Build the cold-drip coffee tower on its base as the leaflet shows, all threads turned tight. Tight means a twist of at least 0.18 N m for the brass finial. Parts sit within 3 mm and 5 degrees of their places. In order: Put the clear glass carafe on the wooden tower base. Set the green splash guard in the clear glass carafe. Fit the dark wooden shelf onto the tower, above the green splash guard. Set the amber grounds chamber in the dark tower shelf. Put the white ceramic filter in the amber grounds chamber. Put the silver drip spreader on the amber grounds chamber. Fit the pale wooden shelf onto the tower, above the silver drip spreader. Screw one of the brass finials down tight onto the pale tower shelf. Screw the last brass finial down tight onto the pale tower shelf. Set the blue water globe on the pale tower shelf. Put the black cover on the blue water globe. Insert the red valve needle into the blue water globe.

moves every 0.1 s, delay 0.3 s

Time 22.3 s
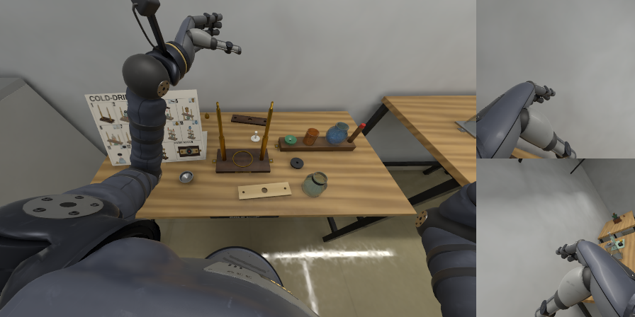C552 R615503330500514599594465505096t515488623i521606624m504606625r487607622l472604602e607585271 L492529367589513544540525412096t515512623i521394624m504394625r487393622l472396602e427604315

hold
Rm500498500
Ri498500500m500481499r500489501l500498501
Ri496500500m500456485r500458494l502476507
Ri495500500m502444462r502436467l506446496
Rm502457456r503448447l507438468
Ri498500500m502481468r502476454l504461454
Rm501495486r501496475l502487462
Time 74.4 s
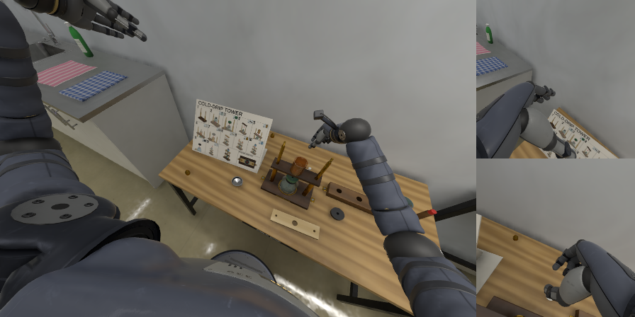C552 R578622366475596513545500589017t515524624i515568625m506543574r490540566l478539560e599602263 L438528371567564538549500413096t515512623i521394624m504394625r487393622l472396602e385567307

R515531503499483493500
R512536499499483493500
R509539496500483493500
R507542495500484493500
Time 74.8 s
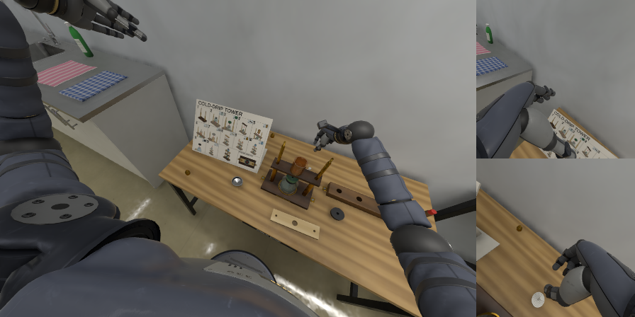C552 R587633370483598504522500598017t515524624i515568625m506543574r490540566l478539560e601598265 L438528371567564538549500413096t515512623i521394624m504394625r487393622l472396602e385567307

R508542494500484493500
R507538495501487494500
R505531496501490495500
R502521498501494497500
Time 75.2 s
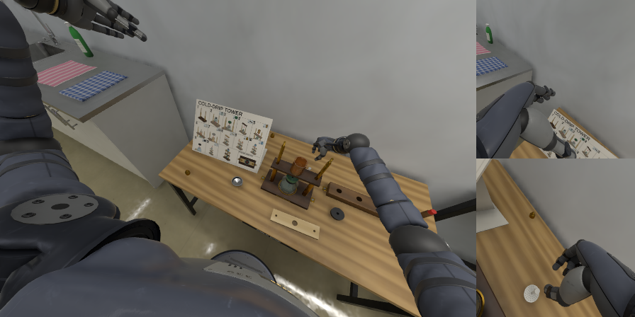C552 R592650369493600500497500600017t515524624i515568625m506543574r490540566l478539560e600599265 L438528371567564538549500413096t515512623i521394624m504394625r487393622l472396602e385567307

R501511499
R500505499
hold
hold
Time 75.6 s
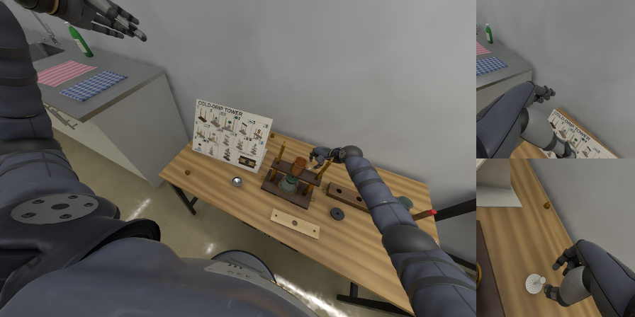C552 R594663367500600500481500598017t515524624i515568625m506543574r490540566l478539560e597601266 L438528371567564538549500413096t515512623i521394624m504394625r487393622l472396602e385567307

hold
R500507500499499500500
R500514501t500505500i500496500
R500516501
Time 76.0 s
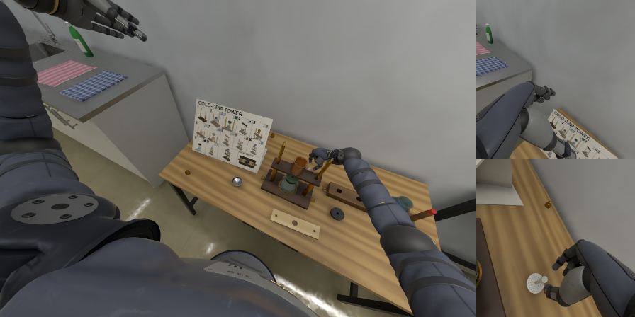C552 R594664367500600500481500598017t515524624i515568625m506543574r490540566l478539560e597602266 L438528371567564538549500413096t515512623i521394624m504394625r487393622l472396602e385567307

R500515500t500505500i500495500
R500512499t500505500i500495500
R499507500t500504500i500495500
R500503500t500504500i500495500
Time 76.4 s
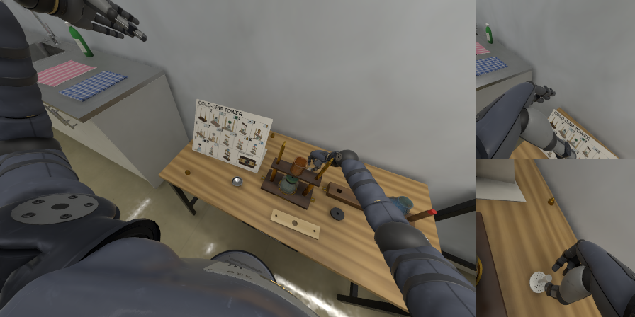C552 R594670367500600499480501598011t515528624i515565625m506543574r490540566l478539560e594602268 L438528371567564538549500413096t515512623i521394624m504394625r487393622l472396602e385567307

Rt500504500i501495500
Rt500505500i501495500
Rt500504499i501496499
Rt501510496i501490496m500500498r500500498l501500498
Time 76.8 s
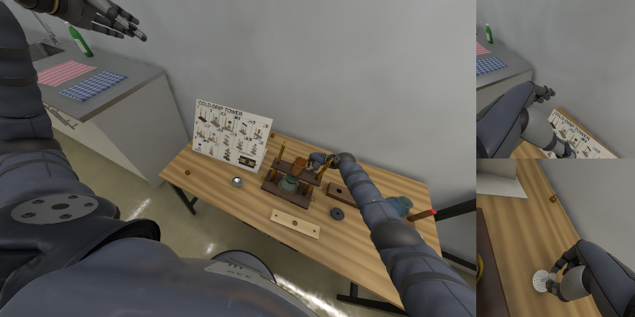C552 R594673367500600499480501598004t515533625i515560626m506543574r490540566l478539560e592602269 L438528371567564538549500413096t515512623i521394624m504394625r487393622l472396602e385567307

R500500500t501516494i502484493m500500497r500500497
Rt502517494l501500497
Ri503484494m500500497r500500497l501500497
Rt502517494m500500497r500500497
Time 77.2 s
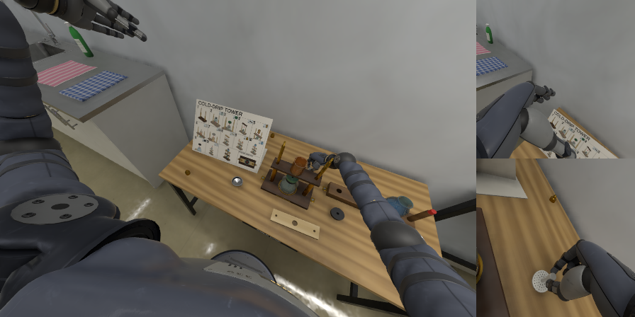C552 R594673367500600499480501598002t515534624i516558625m506544573r490540565l479539559e592602269 L438528371567564538549500413096t515512623i521394624m504394625r487393622l472396602e385567307

Rm500500497r500500497l501500498
Rm500500497r500500497l500500498 Lm500501500
Li498500500m500515500r500508501l500501501
Rm500500497r500501497l500500498 Li496500500m500547485r500538496l502520507
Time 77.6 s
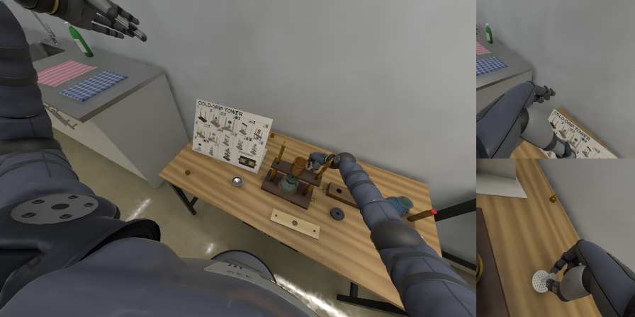C552 R594673367500600499480501598001t515535624i516558625m506544569r490540562l479539556e592602269 L438528371567564538549500413096t515512623i521394624m504394625r487393622l472396602e385567307

Li495500500m501555465r502563471l505552499
Rm500500497l500501498 Lm502543453r502555450l507563472
Li498500500m502519463r502528451l505543452
Rm500501498r499501499 Lr501506472
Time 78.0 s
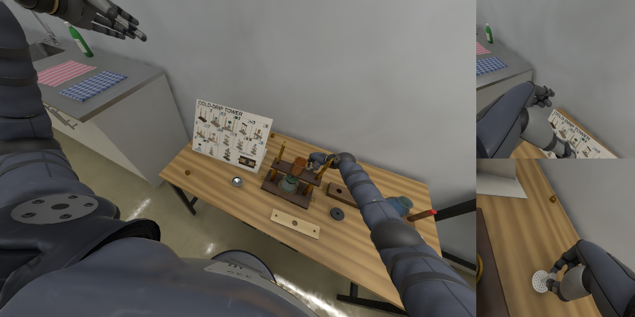C552 R594673367500600499480500598001t515535624i516558625m507544566r490540559l479539553e592602269 L438528371567564538549500413087t515512623i518395624m504426619r487417621l473407607e385567307

Ll500500481
Rm500501499l500501499 Lr500499497
R500493500r500501499 Lt500492501i499508501r500499498l501500498
R499481501 Lt500488501i499511501
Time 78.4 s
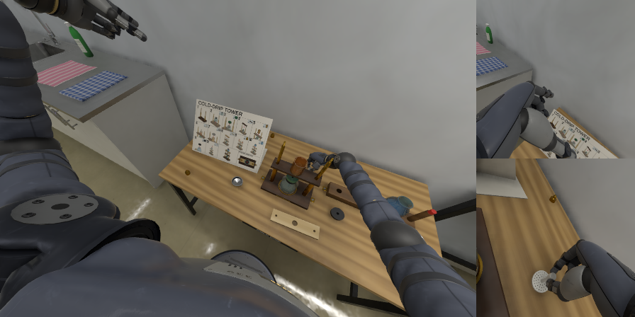C552 R594673367500600499480500598001t515535624i516558625m507544564r490541557l479540552e592602269 L438528371567564538549500413072t515512623i516395624m506456575r490460569l478461563e385567307

R498471504500501499500 Lt500487501i500512501
R494464509500503500500e510490501 Lt500494500
R490460513500505500500 Li500502500
R486456516500506500500 Lt500491501i500509501m500500499r500500499l500500499
